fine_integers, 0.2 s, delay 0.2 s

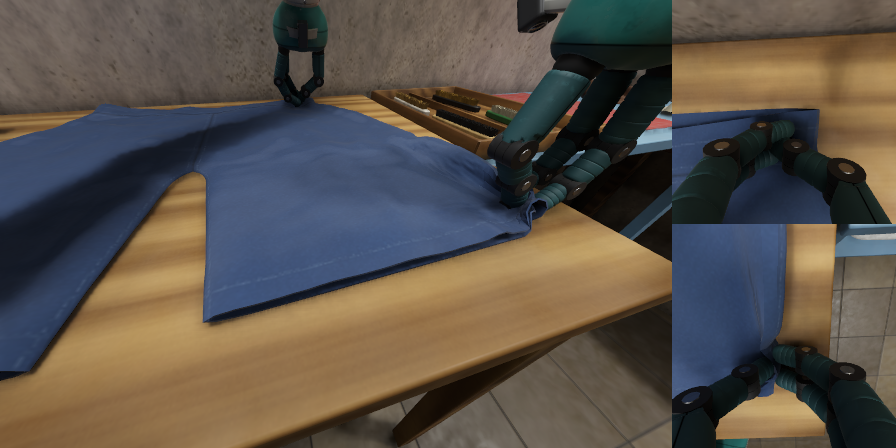R 344 -165 816, 1 0 -100, 28 -96 0, 0, tips 0 -16 144, 12 -1 145, -12 -1 145. L 703 72 817, 29 12 -95, 19 -98 -6, 0, tips 0 -5 142, 12 0 146, -12 -10 143. Base. Head 0 40. Camera 179 0 916, 77 0 -64, 0 -100 0
34352,-16527,81587,31082,4487,117,0,0,-1622,14379,1151,-113,14475,-1152,-103,14501,70263,7198,81721,-30042,-2794,-4622,0,0,-506,14153,1151,23,14586,-1152,-1031,14254,0,0,0,13,6990

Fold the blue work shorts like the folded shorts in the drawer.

34356,-16633,81383,31034,4493,70,0,0,681,13255,1152,-1756,13516,-1151,-1812,13453,70365,7111,81413,-30061,-2796,-4635,0,0,-2243,12949,1152,1954,13469,-1151,-146,13946,-14,12,1,16,6988
